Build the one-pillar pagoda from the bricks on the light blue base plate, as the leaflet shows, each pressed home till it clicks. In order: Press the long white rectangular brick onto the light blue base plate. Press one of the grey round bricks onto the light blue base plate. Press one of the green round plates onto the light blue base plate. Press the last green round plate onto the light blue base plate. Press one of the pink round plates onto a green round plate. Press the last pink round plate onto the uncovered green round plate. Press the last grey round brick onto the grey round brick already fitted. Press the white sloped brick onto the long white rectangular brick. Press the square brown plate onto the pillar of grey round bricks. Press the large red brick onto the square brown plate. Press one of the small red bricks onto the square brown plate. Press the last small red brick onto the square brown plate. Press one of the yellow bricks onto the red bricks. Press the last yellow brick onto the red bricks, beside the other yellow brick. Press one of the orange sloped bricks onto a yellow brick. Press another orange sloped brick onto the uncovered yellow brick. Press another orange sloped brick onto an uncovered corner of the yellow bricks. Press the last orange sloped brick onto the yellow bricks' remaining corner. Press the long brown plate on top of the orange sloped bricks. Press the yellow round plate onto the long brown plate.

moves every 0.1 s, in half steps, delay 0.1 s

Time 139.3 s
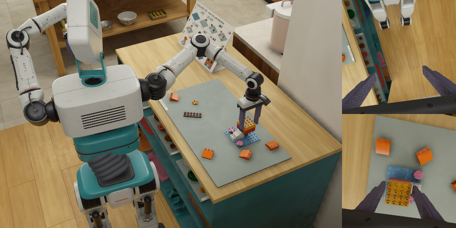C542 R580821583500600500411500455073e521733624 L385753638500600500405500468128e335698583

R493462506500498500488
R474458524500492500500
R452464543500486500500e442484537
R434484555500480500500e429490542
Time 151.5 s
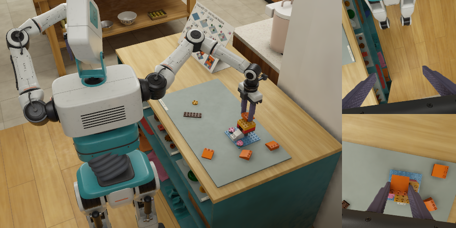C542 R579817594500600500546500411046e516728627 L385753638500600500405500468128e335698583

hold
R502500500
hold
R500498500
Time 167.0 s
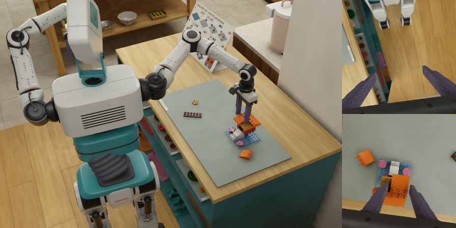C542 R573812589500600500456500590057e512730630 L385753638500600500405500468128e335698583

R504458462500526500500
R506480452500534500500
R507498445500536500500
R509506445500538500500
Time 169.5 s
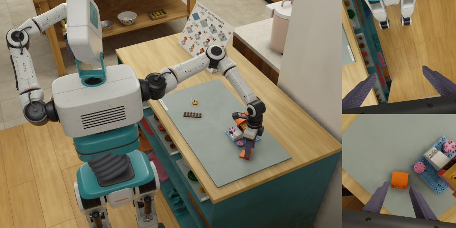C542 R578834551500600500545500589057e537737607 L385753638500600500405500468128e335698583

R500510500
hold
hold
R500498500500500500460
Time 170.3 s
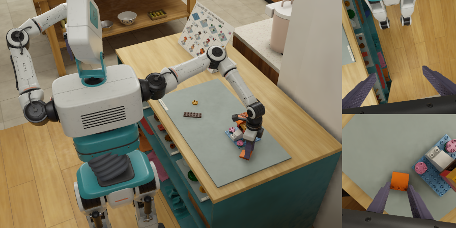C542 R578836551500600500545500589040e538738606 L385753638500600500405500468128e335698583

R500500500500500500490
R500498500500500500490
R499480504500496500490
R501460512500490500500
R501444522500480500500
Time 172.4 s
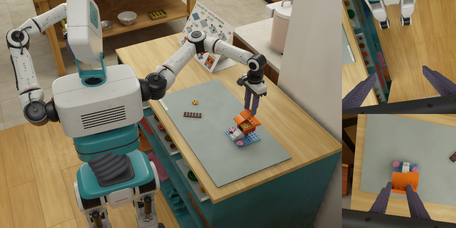C542 R579800579500600500455500589040e519729625 L385753638500600500405500468128e335698583

R500566498
R500548498
R500532500
R500514502
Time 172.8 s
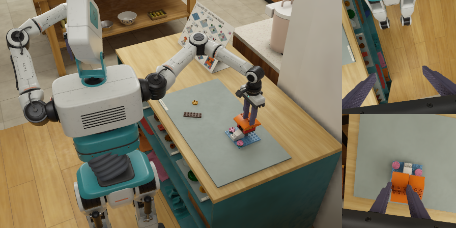C542 R579811578500600500455500590040e520731624 L385753638500600500405500468128e335698583

hold
hold
hold
R503502505500498500500
R504504509
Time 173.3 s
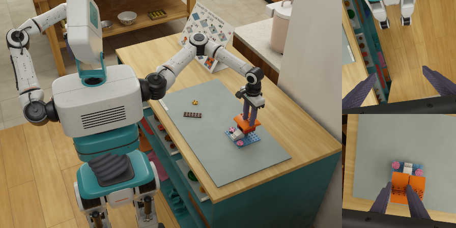C542 R579812579500600500455500589040e520731624 L385753638500600500405500468128e335698583

R504504507
R503504503
R500506500
R500506500500500500511
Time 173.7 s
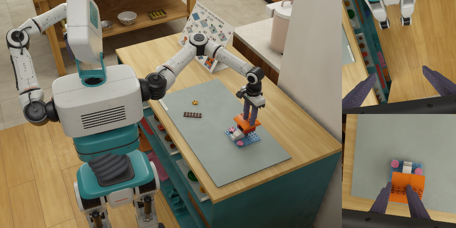C542 R580813580500600500455500589040e520732625 L385753638500600500405500468128e335698583

hold
hold
hold
R500502500
R500494500
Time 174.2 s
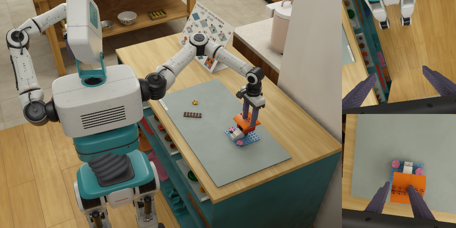C542 R580813580500600500455500589051e520732624 L385753638500600500405500468128e335698583

R498484500
R493486504
R487496507500502500500
R491500506
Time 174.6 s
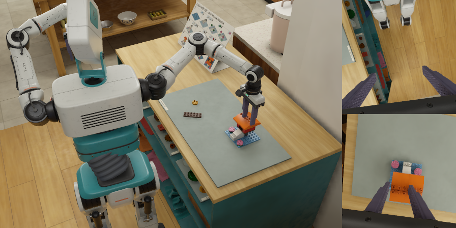C542 R578811581500600500455500589051e519731626 L385753638500600500405500468128e335698583

hold
hold
R500500500500500500460
R500500500500500500460
R500500500500500500460
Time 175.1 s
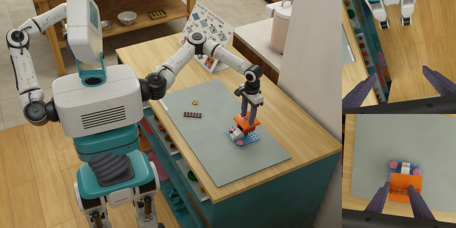C542 R578811581500600500455500590041e518731626 L385753638500600500405500468128e335698583

R500500500500500500460
hold
hold
hold
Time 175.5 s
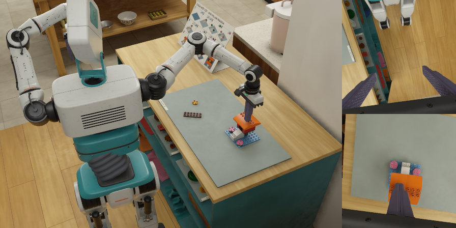C542 R578811581500600500455500590000e518731626 L385753638500600500405500468128e335698583

hold
R500502500
R500506500
R500510500
R500514500
R500514500
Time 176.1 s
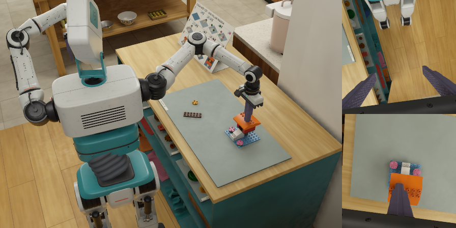C542 R578812581500600500455500590000e518731626 L385753638500600500405500468128e335698583

R498518500500500502500
R498520500
R498520502
hold
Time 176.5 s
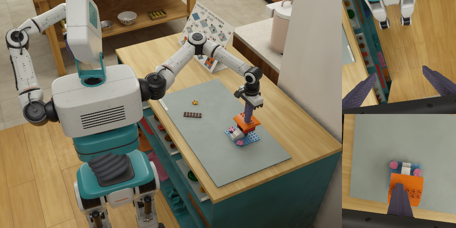C542 R578813581501600500455501589000e519731626 L385753638500600500405500468128e335698583

hold
R498510502500500502500
R500498502
R500480502
R498456500500500500540
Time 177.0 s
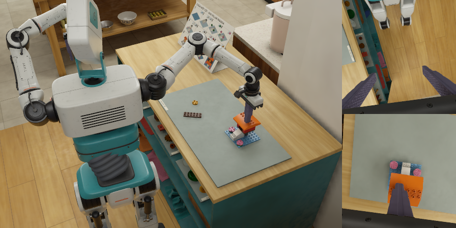C542 R578812581500600500455500589000e518731626 L386753638500600500405500468128e335698583

R498432500500500500540
R495422503500498500540
R473442518500488500540
R446472536500476502540
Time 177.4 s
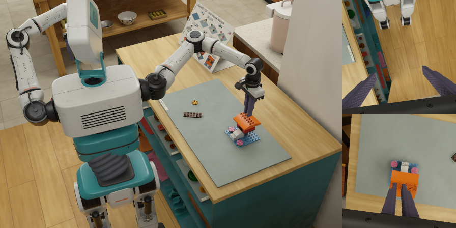C542 R576798582501600500454500589034e514727628 L385753638500600500405500468128e335698583

R432506547500470502540
R427534550500468500540
R427548550500468500522
R427548552500468502500e419514531
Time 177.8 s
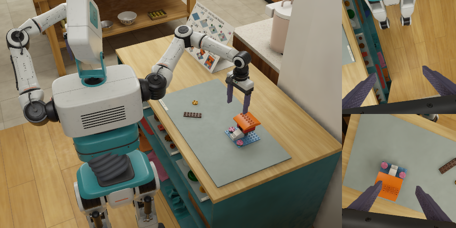C542 R561801593501600500435500576104e497727636 L385753638500600500405500468128e335698583

R425548553498468502500
R425548551498468500500
R427546550500468500500
R427546550500468502500
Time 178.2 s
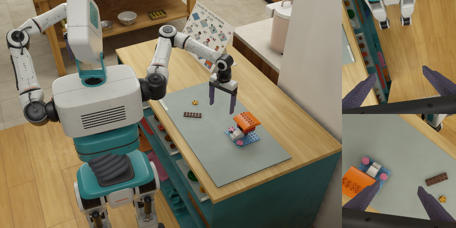C542 R547810603501600500420501559104e482730640 L385753638500600500405500468128e335698583

R425548553500468502500
R427548550500468502500
R428544548500470502500
R434542547502472500500
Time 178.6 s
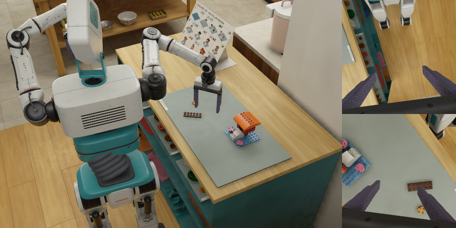C542 R530821614500600500407500537104e463733641 L385753638500600500405500468128e335698583

R443536539502476500500
R454528532500480502500
R468520523500484502500
R479514515500490500500
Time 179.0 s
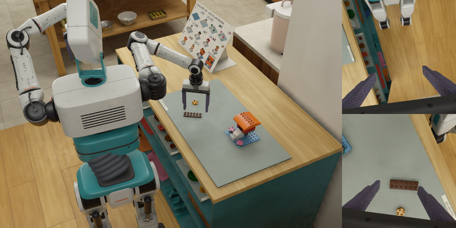C542 R516830624500600500402500517104e447737637 L385753638500600500405500468128e335698583

R489508506
R497502503
hold
hold
R502512500
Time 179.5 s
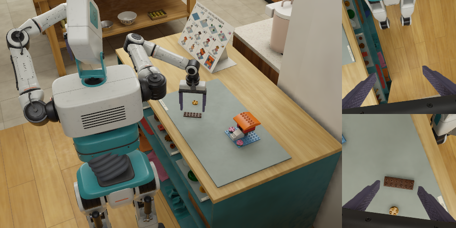C542 R514831625500600500401500515104e445737637 L385753638500600500405500468128e335698583

R502526500
R500530500
R500528500
R500520500
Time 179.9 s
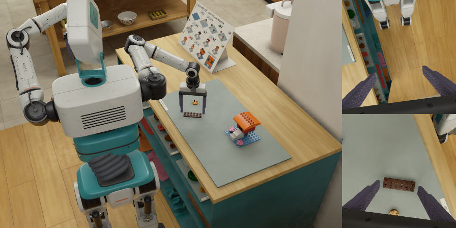C542 R514836625500600500401500515104e446740637 L385753638500600500405500468128e335698583

R500514500
R500508500
hold
hold
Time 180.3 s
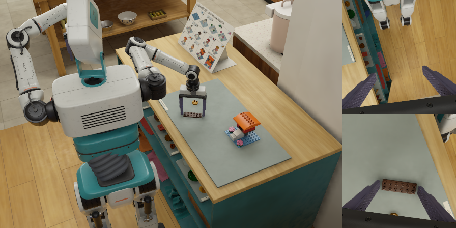C542 R514839625500600500401500515104e446742638 L385753638500600500405500468128e335698583

R500500500500500500460
R500500500500500500460
R500500500500500500460
hold
R500500500500500500460
R500500500500500500490
